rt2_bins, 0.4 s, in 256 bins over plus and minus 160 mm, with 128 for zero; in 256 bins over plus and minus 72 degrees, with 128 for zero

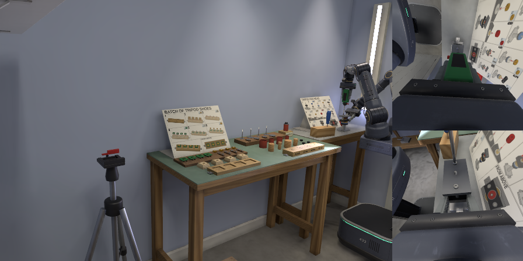R 439 -126 91, -1 82 -58, 100 1 0, 39. L 438 -64 282, 1 1 -100, 100 3 1, 42. Base. Camera -902 2296 548, 81 -54 -23, -55 -84 2

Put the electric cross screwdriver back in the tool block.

0 128 128 128 128 128 128 78 129 131 149 128 128 135 186 128 128 128
